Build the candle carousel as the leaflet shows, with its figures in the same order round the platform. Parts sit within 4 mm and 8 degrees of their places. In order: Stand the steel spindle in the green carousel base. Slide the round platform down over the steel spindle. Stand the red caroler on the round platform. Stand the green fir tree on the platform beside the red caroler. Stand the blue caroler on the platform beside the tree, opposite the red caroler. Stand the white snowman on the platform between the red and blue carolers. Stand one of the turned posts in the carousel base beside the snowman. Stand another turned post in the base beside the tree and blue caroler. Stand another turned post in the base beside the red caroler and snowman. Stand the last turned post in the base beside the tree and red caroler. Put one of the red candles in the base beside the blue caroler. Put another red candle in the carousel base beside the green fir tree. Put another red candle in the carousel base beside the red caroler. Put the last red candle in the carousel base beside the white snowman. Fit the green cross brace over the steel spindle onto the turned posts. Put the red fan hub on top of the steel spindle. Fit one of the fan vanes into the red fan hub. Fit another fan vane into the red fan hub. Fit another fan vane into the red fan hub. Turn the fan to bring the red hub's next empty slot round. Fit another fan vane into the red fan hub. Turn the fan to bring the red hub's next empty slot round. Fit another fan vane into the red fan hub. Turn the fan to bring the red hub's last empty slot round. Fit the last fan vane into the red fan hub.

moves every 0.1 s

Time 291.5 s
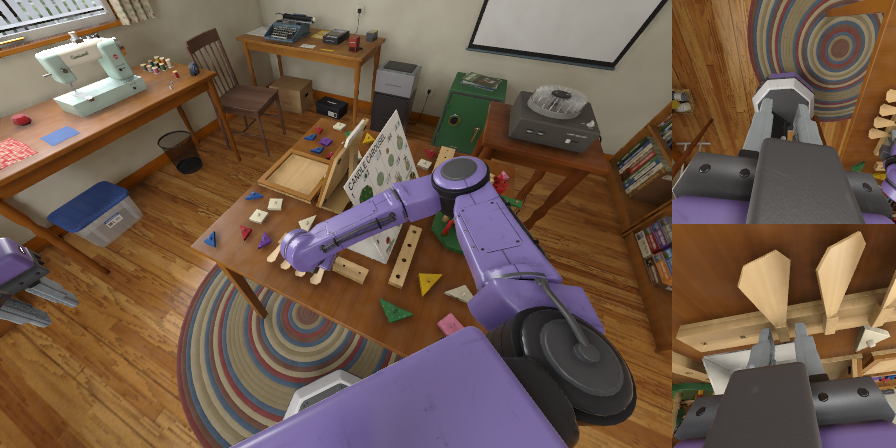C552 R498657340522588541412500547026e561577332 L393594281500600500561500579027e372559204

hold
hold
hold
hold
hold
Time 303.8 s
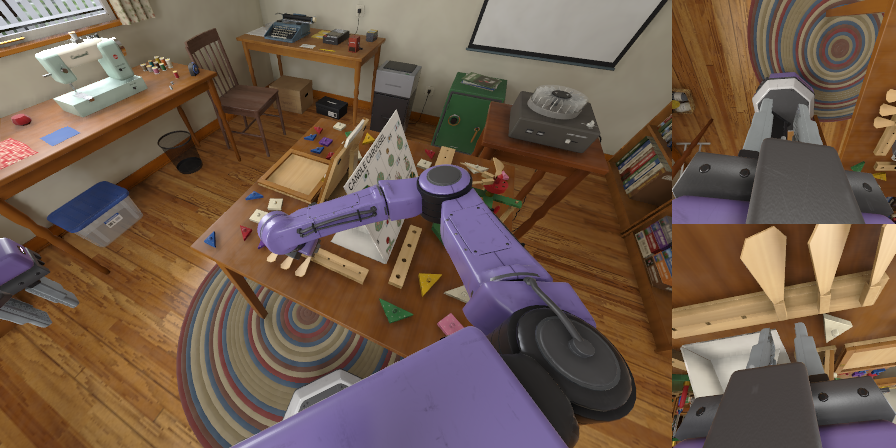C552 R486650346522588541412500547026e554581331 L393594281500600500561500579027e372559204

R499526501
R499521501
R499513501
hold
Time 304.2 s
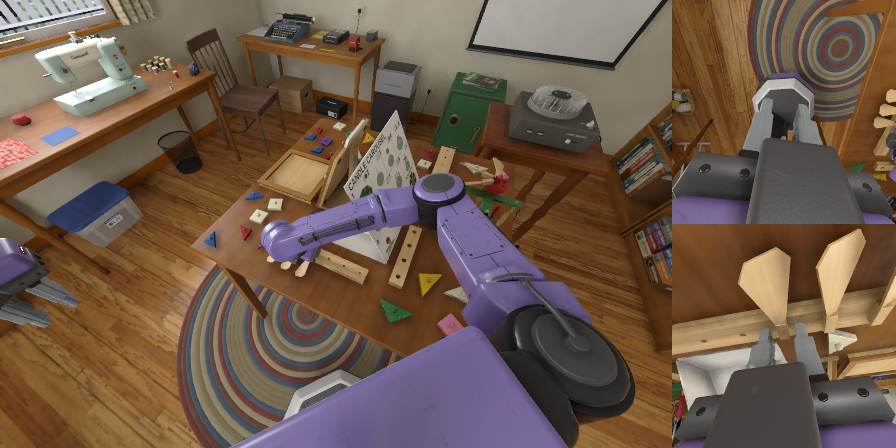C552 R486657346522588542412500547026e553585331 L393595281500600500561500579027e372559204

hold
hold
R500502502500500500481
hold
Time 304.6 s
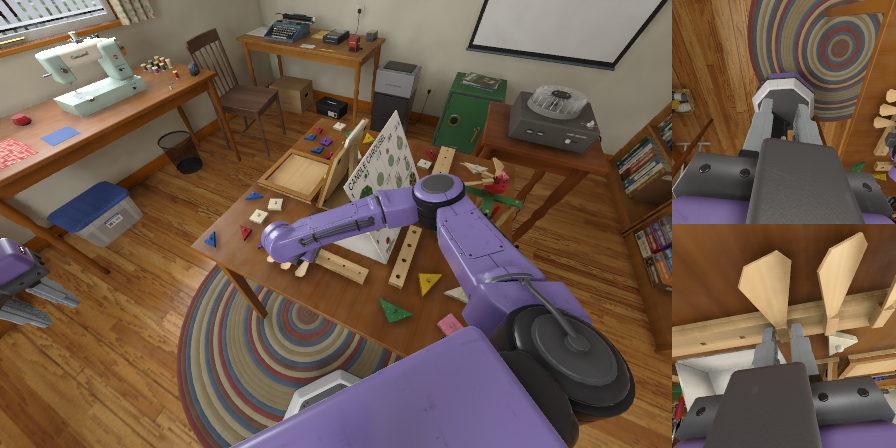C552 R486658346522588542411500547011e553585331 L393595281500600500561500579027e372559204

hold
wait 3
R499496501
R499488501
R499473501499500500500
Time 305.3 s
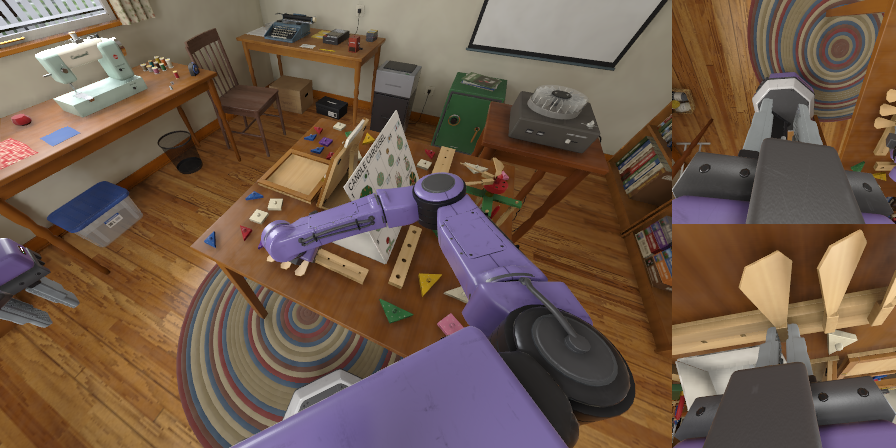C552 R486657346522588542411500547011e553584331 L393595281500600500561500579027e372559204

R500460501e509474504
R501446500e511467504
R504437499498500500500e512463503
R512433496e520456501
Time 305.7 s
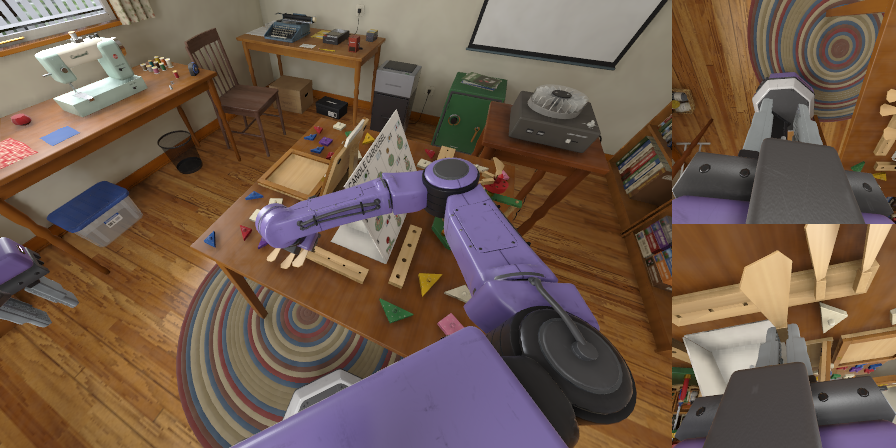C552 R487641346521589541411500546011e556576332 L393594281500600500561500579027e372559204

R523434492498500499500e529456499
R538444487498500499500
R550455483
R561469482498500499500
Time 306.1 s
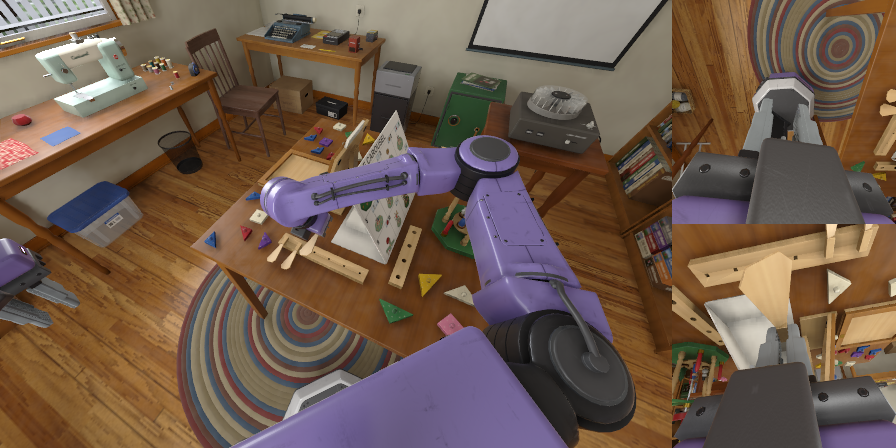C552 R496622342521589540411500546011e567565331 L393595281500600500561500579027e372560204

R568478484497500499500e570486480
R572484490e576495473
R574486496e579503465
R574487504498501499500
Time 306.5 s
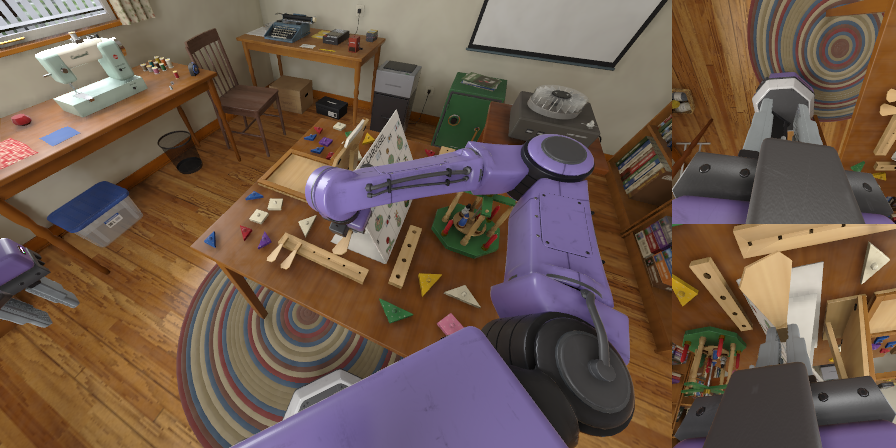C552 R518615338520590538411501545011e589562324 L393594281500600500561500579027e372559204

R574487509498500499500
R573486514498500499500
R572486518
R572486521
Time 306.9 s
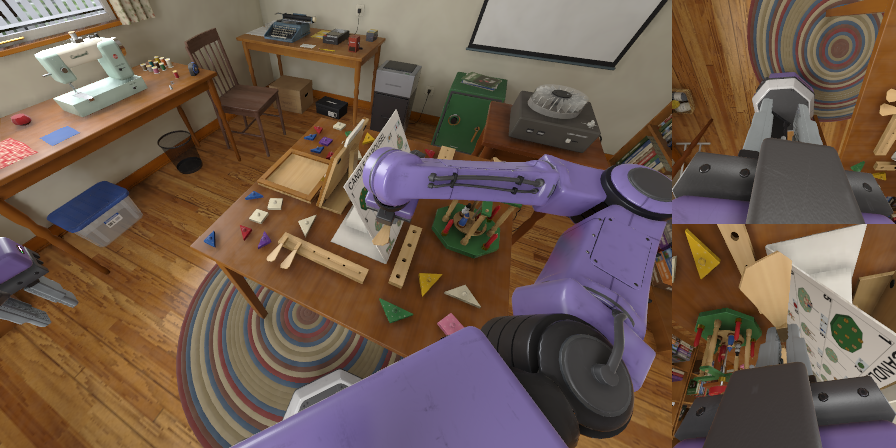C552 R540609341520591537411502545011e611565308 L393594281500600500561500579027e372559204

R571487524498500499500
R571487525
R571486526
R571486526
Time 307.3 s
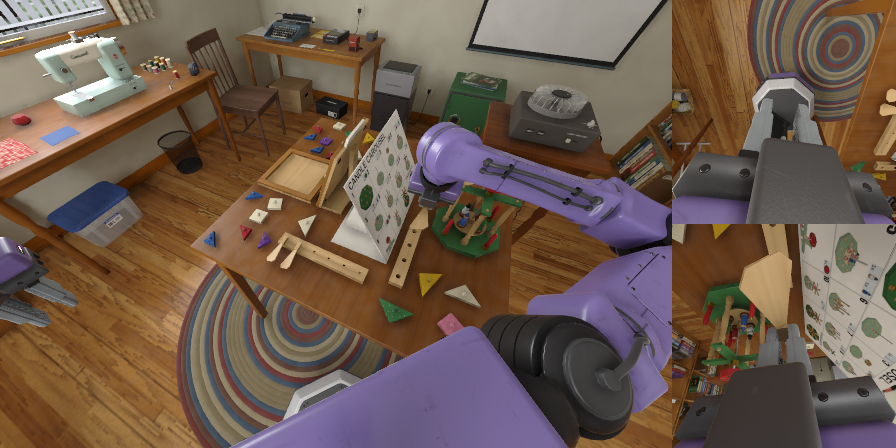C552 R562605348521591535411503545011e622571292 L393594281500600500561500579027e372559204

R571486526499500500500e518514455
R571487526
R572488526498500499500
R571489526
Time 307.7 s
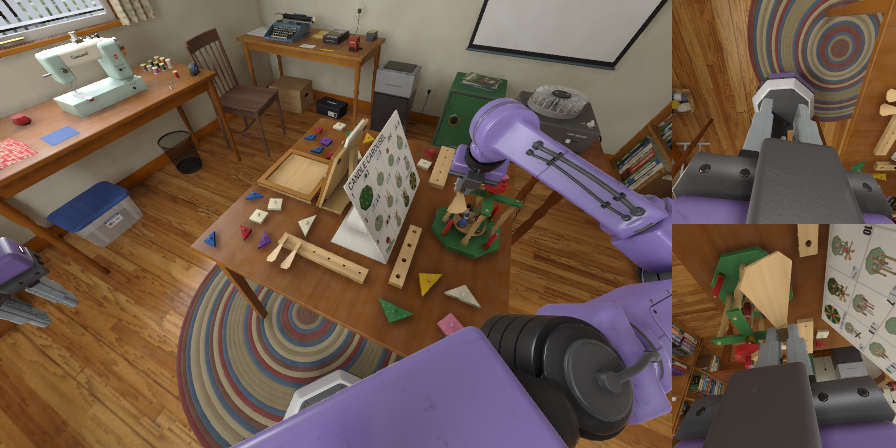C552 R581601355520592534411503545011e627574281 L393594281500600500561500579027e372559204

R570492526
R563499524499500500500
R554506520
R538511514499500500500
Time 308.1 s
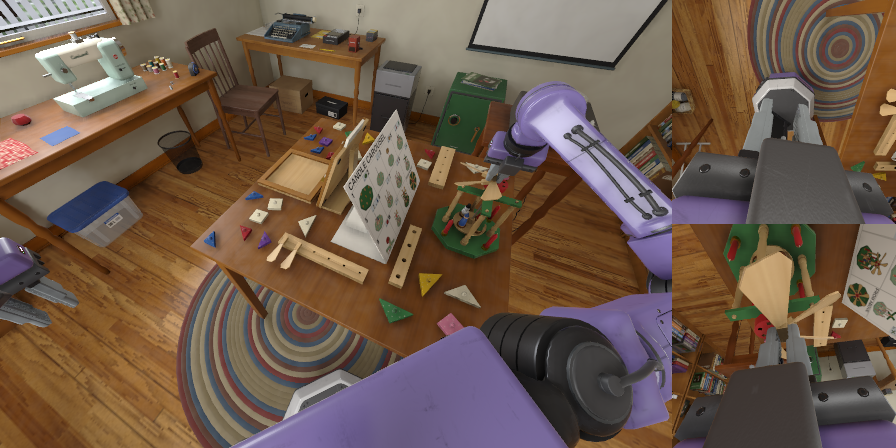C552 R605598363520592533411504545011e628577277 L393594281500600500561500579027e372559204

R523514509
R511511505
hold
hold
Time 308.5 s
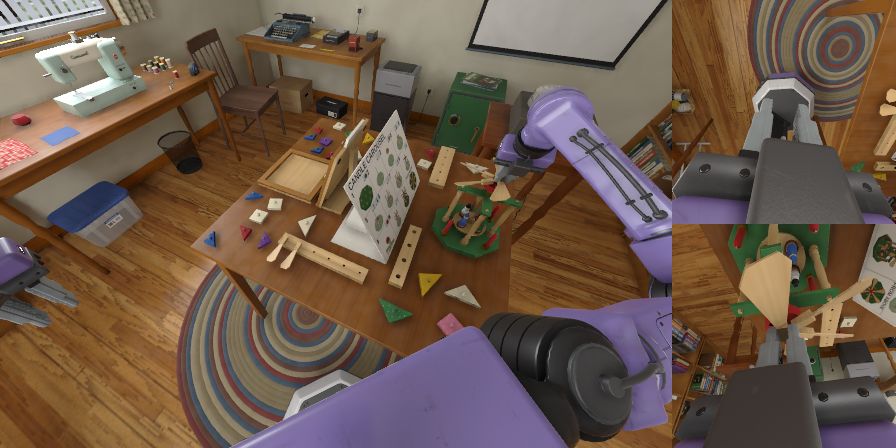C552 R610601365520592532411504545011e628578275 L393594281500600500561500579027e372559204

hold
hold
R500503502
R500504502499500499500
R500506502499499499500
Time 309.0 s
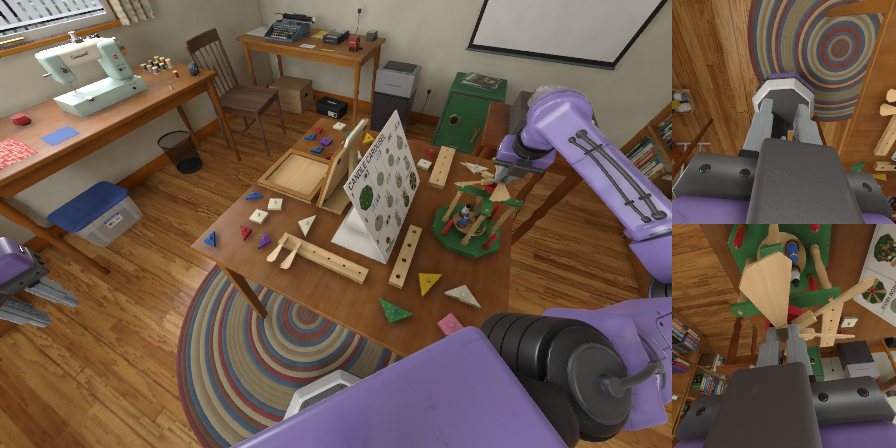C552 R611602365521592532411505545011e628578275 L393594281500600500561500579027e372559204

R499507501
R499508501
R500509501
R500509501
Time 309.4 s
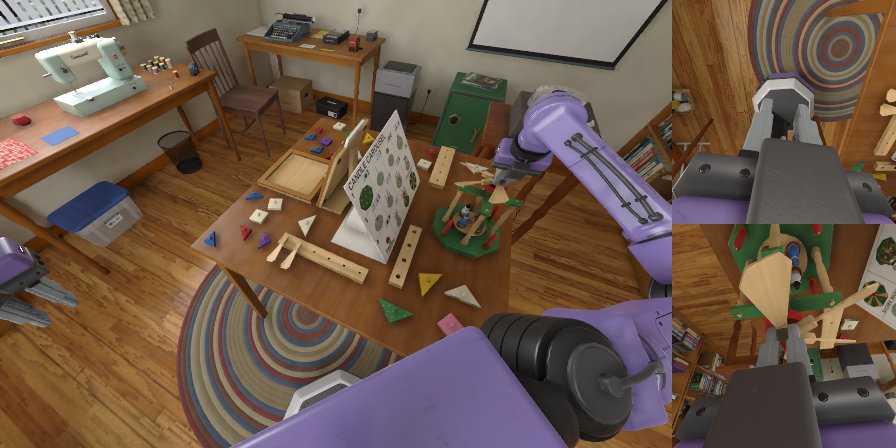C552 R611604365521593532410505544011e628578275 L393594281500600500561500579027e372559204

R500509501
R500509501
R500508501
R500507501
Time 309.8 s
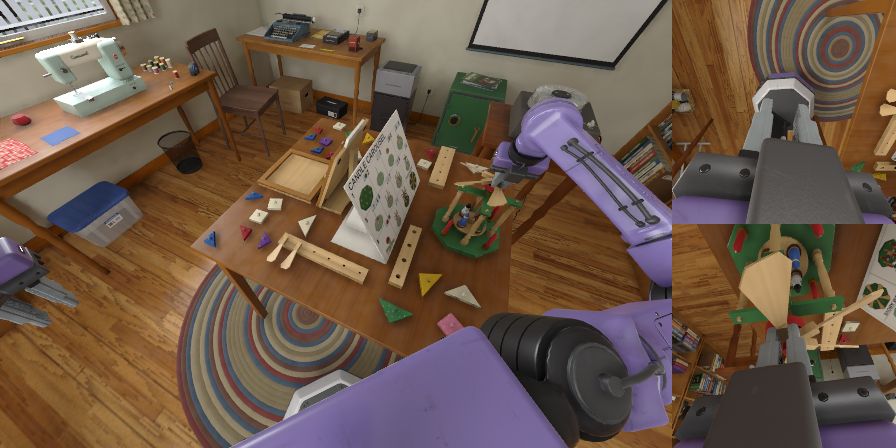C552 R611606365521592532410505544011e628578275 L393594281500600500561500579027e372559204

hold
hold
hold
R499501501500504501500
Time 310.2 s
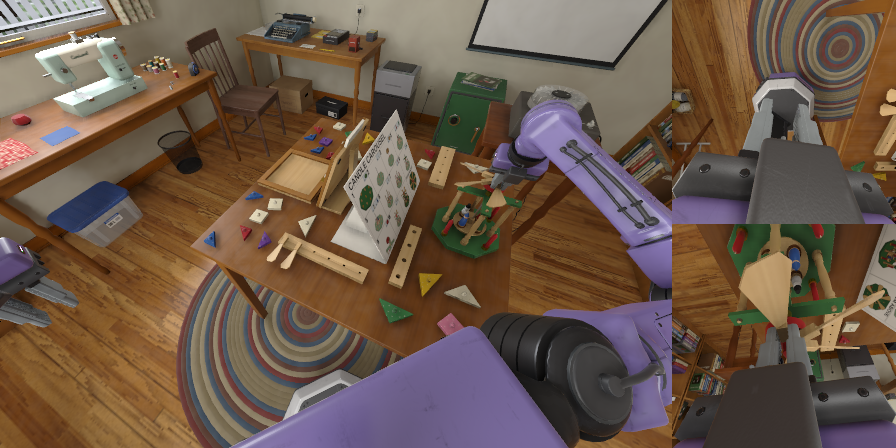C552 R611607365521592532410505544011e628579274 L393594281500600500561500579027e372559204

R498501502501509501500
R497501503502516501500
R496501503503520501500
R496501504504523501500
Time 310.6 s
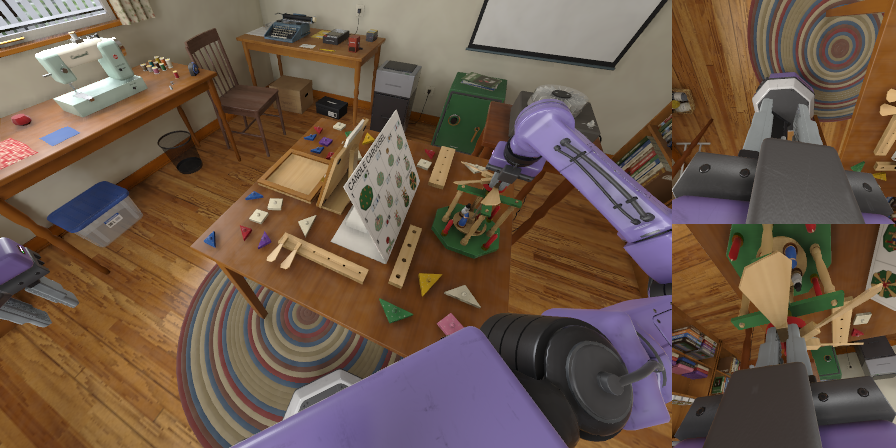C552 R610607365525592530419503558011e628577276 L393594281500600500561500579027e372559204

R496501504503524501500
R496502505502524501500
R496502505501524500500
R496502505501524500500
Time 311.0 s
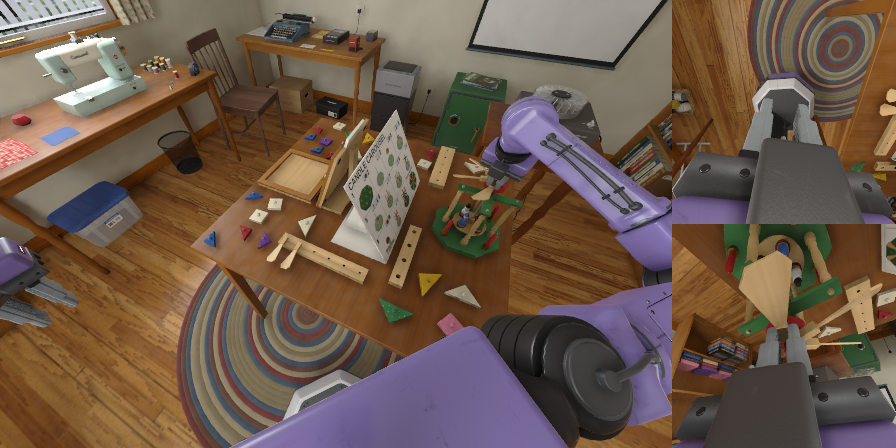C552 R609607366531592525437501577011e627575280 L393594281500600500561500579027e372559204

R496501505501524500500
R497501505500524500500
R498501506500525500500
R498501506500525500500
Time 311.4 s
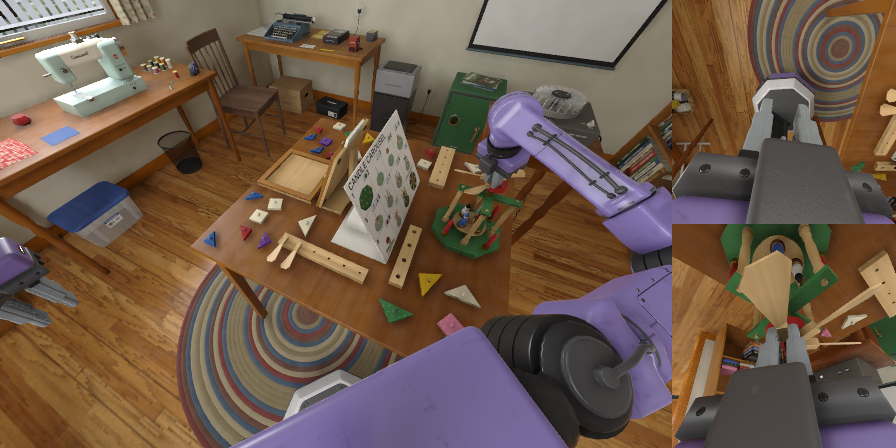C552 R608607367536592517456500590011e625573286 L393594281500600500561500579027e372559204

R498501506500524500500
R498502506500524500500
R498502506500524500500
R499502506500522499500
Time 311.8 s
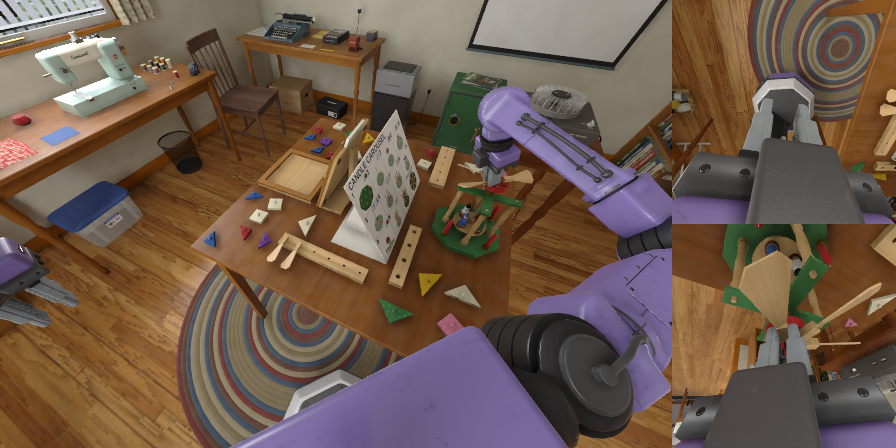C552 R608607369540592506484500599011e622571293 L393594281500600500561500579027e372559204

R499501505500518499500
R499501504500512500500
hold
hold
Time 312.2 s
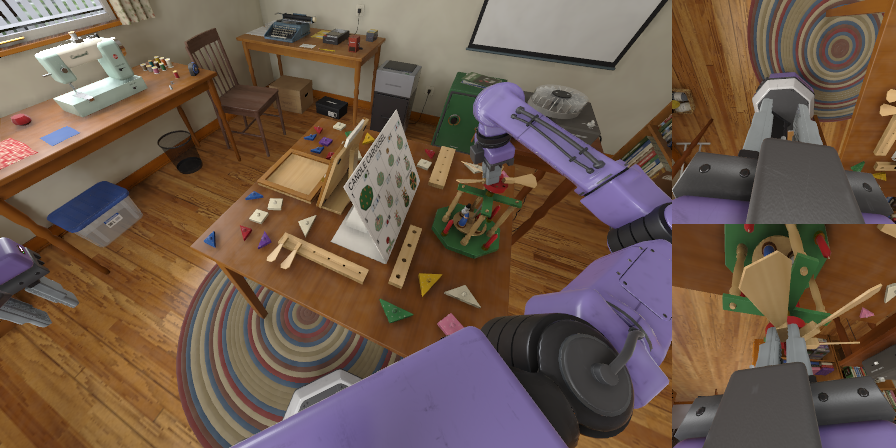C552 R608607370540591501498500600011e620570296 L393594281500600500561500579027e372559204

hold
hold
R500502501500500500510
R500502501500500500505
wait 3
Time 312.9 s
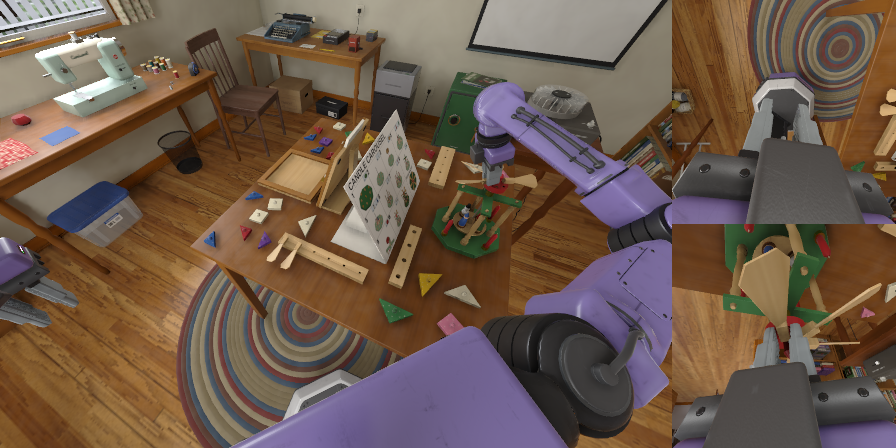C552 R608607370540592501498500600016e620570296 L393594281500600500561500579027e372559204

hold
R499500502
R499495502
R498488502500499500500
R493479499500495499500
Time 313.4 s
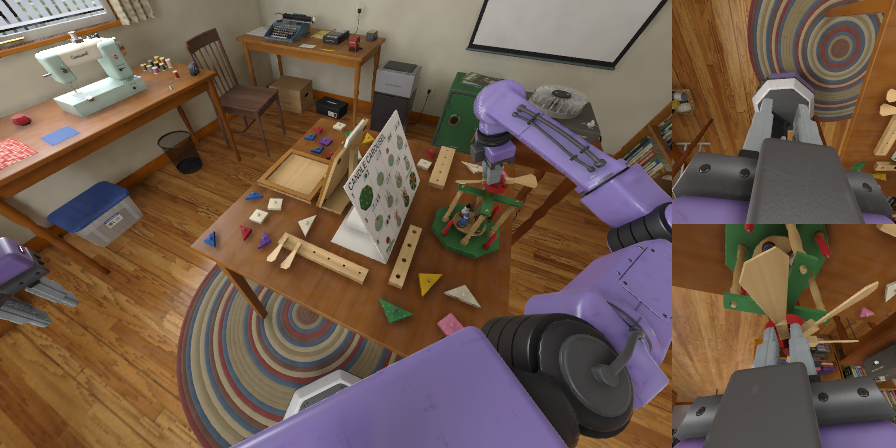C552 R608605370540592501498500600016e620569296 L393594281500600500561500579027e372559204

R485474495500490499500
R470478488500486499500
R455488481500484499500
R444501476499485499500
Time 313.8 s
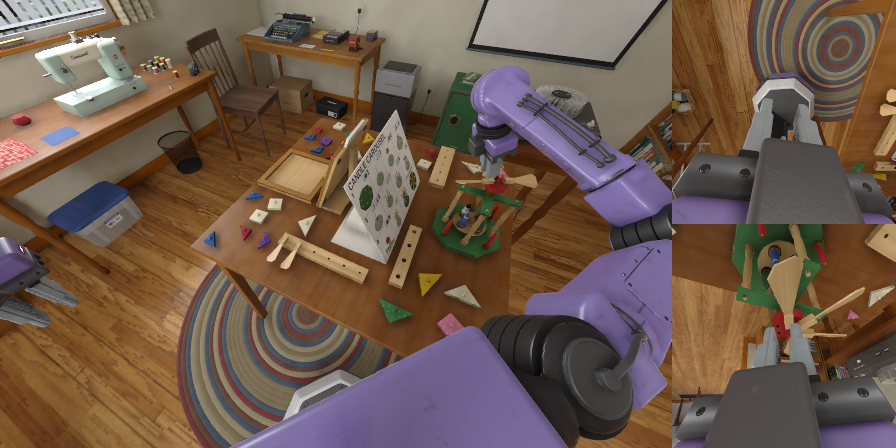C552 R600598366541591507485499599016e620569296 L393594281500600500561500579027e372559204

R437512473499486499500
R435520471499488499500
R435525470499488499500
R435527470500488499500
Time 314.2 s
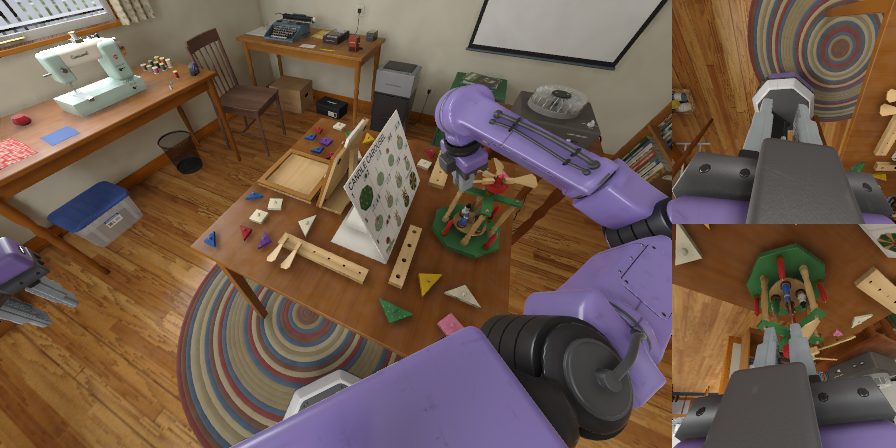C552 R581602358541590512471500596016e619568298 L393594281500600500561500579027e372559204

R435528470500487500500
R434528470500487500500e485500521
R434528470499487500500e480499525
R434529470499487500500
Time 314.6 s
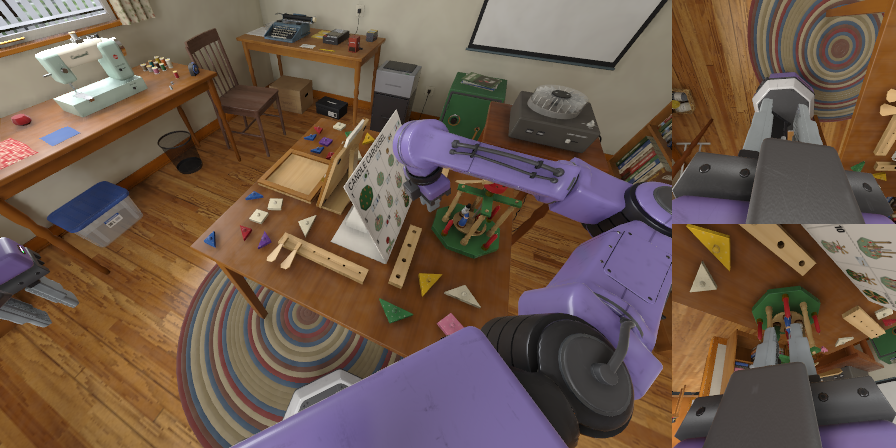C552 R560610348540590519458500591016e614567305 L393594281500600500561500579027e372559204

R434528471499487500500
R433528471500487500500
R433528473500488500500
R431529476500488500500e446501537
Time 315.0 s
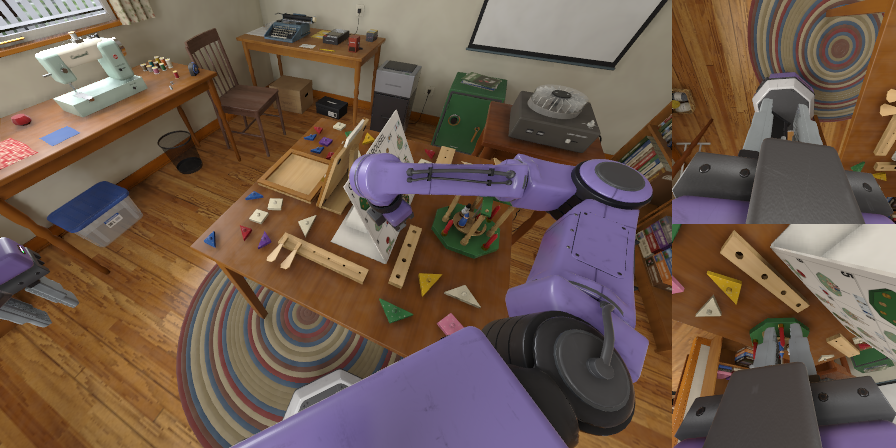C552 R542616340538590523447500585016e601566317 L393594281500600500561500579027e372559204

R430529480500488500500e440505535
R428529486500487500500e435509531
R427529492500486500500e434514526 Le501501495
R427528500500484500500e435518520
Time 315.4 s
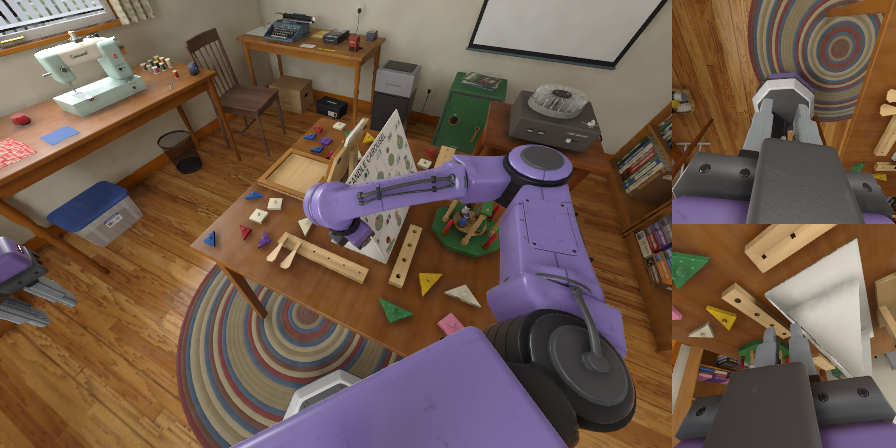C552 R518625334535589529435501576016e581568328 L393594281500600500561500579027e372559204

R427527509500484501500e438523514 Le500501494
R429527520501484501500e444526508
R431526529501485501500e448529503
R434527535501486501500e450534498
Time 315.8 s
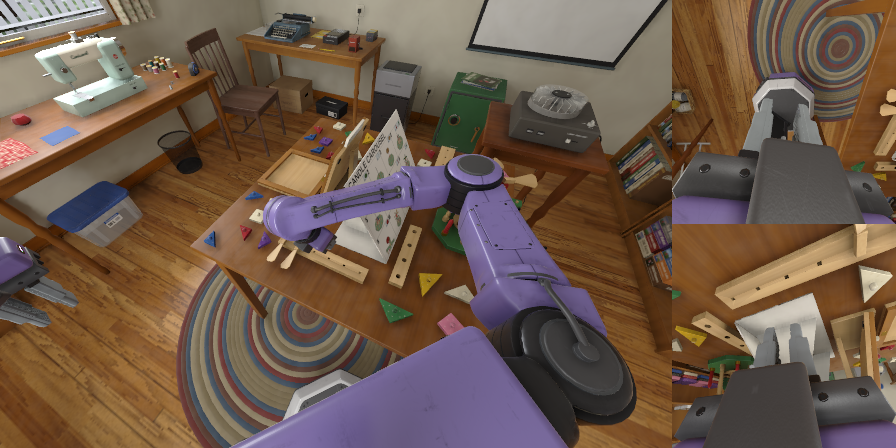C552 R496633339530589535424501565016e562576332 L393594281500600500561500579027e372559204

R437529537501487501500e453535494
R446532533501487501500e462533492
R457533528501487501510e471529491
R471530519501489501500e483522493
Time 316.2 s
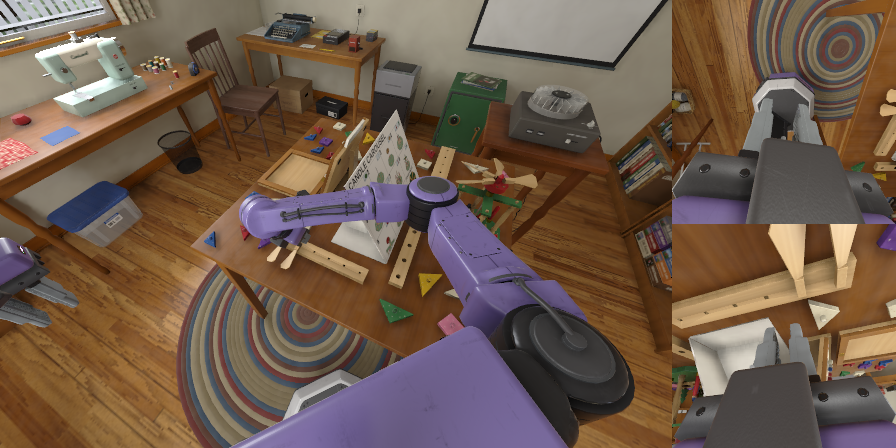C552 R479642349526589538416501554016e548587330 L393594281500600500561500579027e372559204

R483524512501491501500e493516495
R491516507e499511497
Re502505499
hold
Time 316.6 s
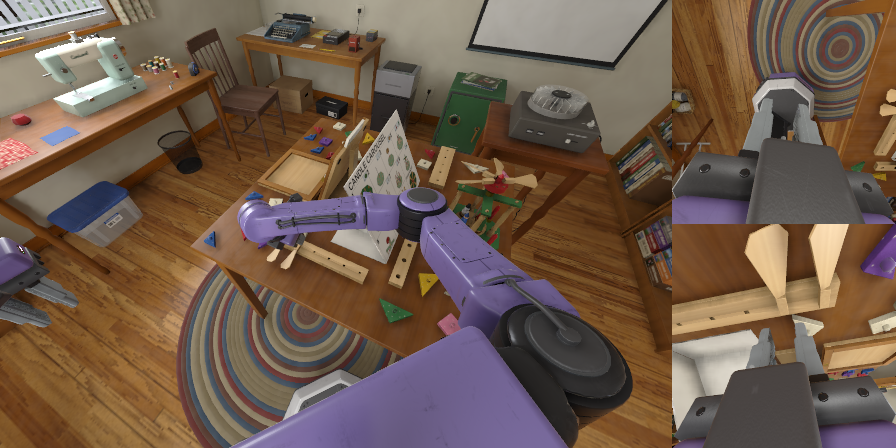C552 R475647352522589541412500548026e545592328 L393594281500600500561500579027e372559204

hold
hold
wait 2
R499507501
R499513502
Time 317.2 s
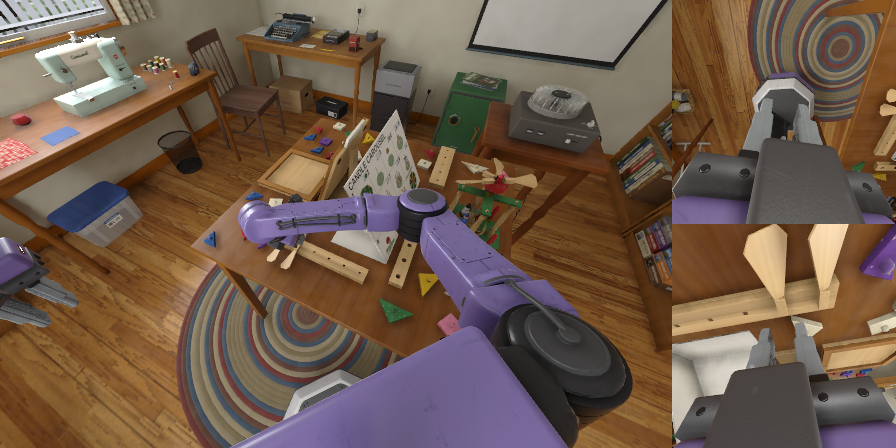C552 R475648352522588541412500547026e546592328 L393594281500600500561500579027e372559204

R499521502
R499527502
R499526502e501510497
R500521502e501510497
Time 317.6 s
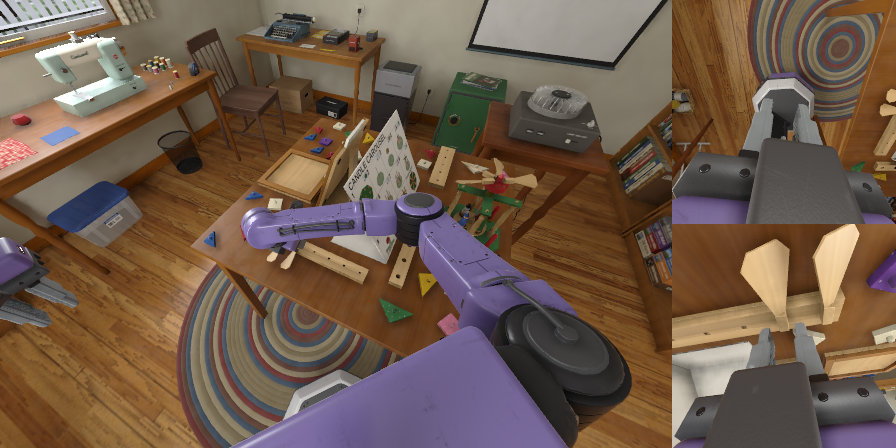C552 R475654352522589541412500547026e545595327 L393594281500600500561500579027e372559204

R500513502
hold
R499504501
hold
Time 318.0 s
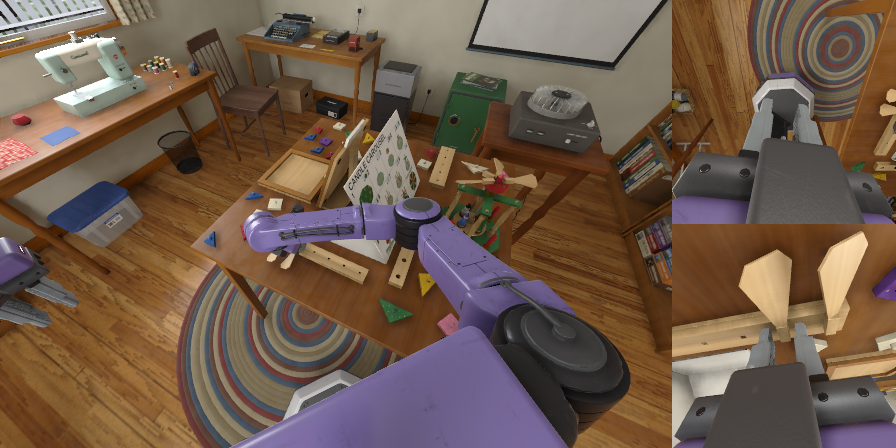C552 R475657352522588541412500547026e545597326 L393594281500600500561500579027e372559204

hold
R499502501500500499480
hold
hold
